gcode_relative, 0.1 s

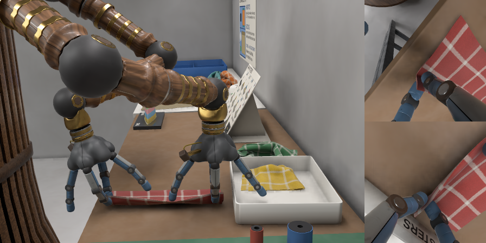R 609 -169 34, 0 0 -100, -2 100 0, 0, tips 0 -9 181, 116 0 177, 1 10 179, -129 0 171. L 312 -164 32, 27 1 -96, 4 100 2, 0, tips 0 5 181, 115 0 177, -1 -15 181, -115 0 177. Base. Camera 589 -1220 522, -5 97 -26, 100 5 -4

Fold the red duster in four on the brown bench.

T1 G91 G1 X-0.2 Y-4.0 Z-2.4
T2 G91 G1 X0.5 Y-4.0 Z-1.8 A0.0 B0.0 C0.0 S0.0
T2 M100 (thumb) 0.0 2.6 2.0
T2 M100 (index) -0.9 0.0 -0.1
T2 M100 (middle) 0.0 -3.4 3.0
T2 M100 (ring) 0.9 0.0 -0.1
